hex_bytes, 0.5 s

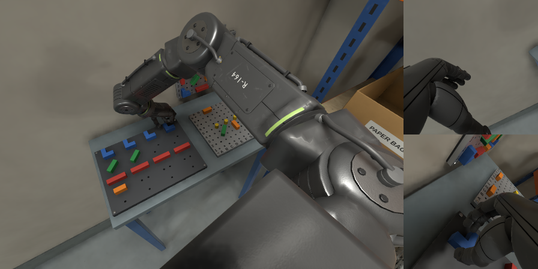R -139 548 471, 0 100 -1, 81 0 59, 31, tips 12 17 105, 20 60 105, 6 61 105, -8 34 56, -18 33 50. L -425 270 106, 0 100 0, 62 0 -78, 81, tips 13 10 103, 18 -89 104, 3 -90 105, -11 -90 102, -24 -88 86. Base. Head -38 53. Camera 1479, 0 80 60, 100 0 0

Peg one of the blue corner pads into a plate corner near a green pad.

80180B8168008008009DC800800800800800800800800800800800800800800800800800800800800800000800800800800800800800800800800800800800800800800800800800800
